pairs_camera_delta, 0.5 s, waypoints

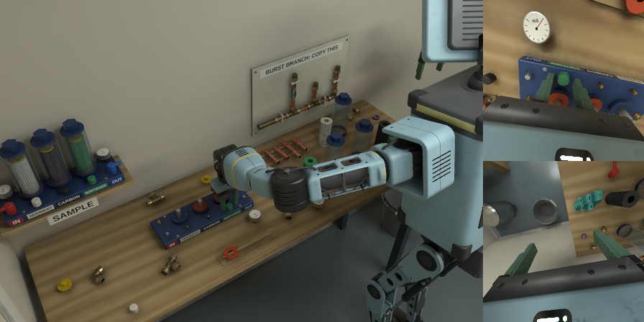R 734 -349 1743, 2 75 66, -84 36 -39, 110. L -42 145 1533, 1 75 66, -85 36 -39, 38. Base. Camera 1190, -2 -74 -67

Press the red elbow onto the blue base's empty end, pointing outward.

R: position x=+0 y=+0 z=+0 rotation rx=-0.1 ry=+0.2 rz=-0.3 | L: position x=+79 y=-58 z=-24 rotation rx=-0.2 ry=-0.1 rz=+0.3 | base forward=+0 left=+0 turn_left=+0.0
